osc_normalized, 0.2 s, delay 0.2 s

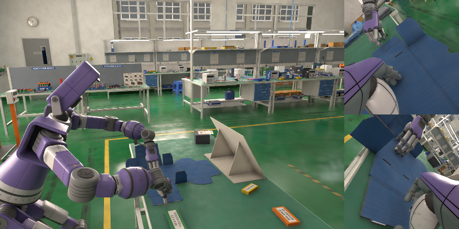R 570 -256 15, 29 6 -96, 27 95 14, 30, tips 16 16 107, 16 78 108, 6 43 74, -10 40 66. L 550 39 15, 2 -3 -100, -3 100 -3, 96, tips 16 11 123, 21 -106 124, 5 -102 125, -12 -107 121. Base. Camera 331 -1288 691, 25 94 -24, 97 -26 -2

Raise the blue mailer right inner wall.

[0.000, 0.037, -0.004, 0.000, 0.000, 0.000, 0.38, 0.000, 0.000, 0.000, 0.000, 0.000, 0.000, 0.000, 0.000, 0.000, 0.000, 0.000, 0.000, 0.000, 0.000, 0.000, 0.000, 0.000, 0.000, -0.78, 0.008, 0.001, -0.005, 0.000, 0.000, 0.000, -0.001, -0.009, 0.002, 0.000, 0.000, 0.000, 0.000, 0.000, 0.000]
